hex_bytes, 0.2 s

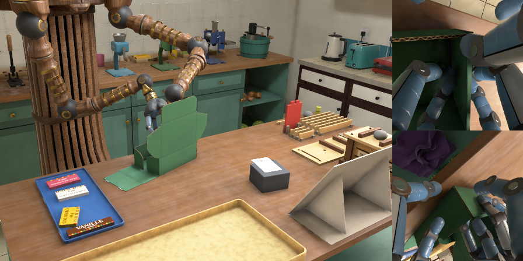R -121 742 1707, 42 75 -51, 46 -67 -58, 84, tips 0 -49 179, 50 0 179, -1 54 179, -50 0 179. L -42 762 1626, 13 96 26, -6 -26 96, 12, tips 0 21 175, 13 -2 171, 3 -11 170, -13 10 171. Base. Camera 807, 1 39 92, 100 -2 0

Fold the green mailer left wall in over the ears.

800800800800800800A4F8008008008008008008007DF7F88008008007FC8007FC800800800FFF80085484987E8038687FF78A8677877FD869800800800
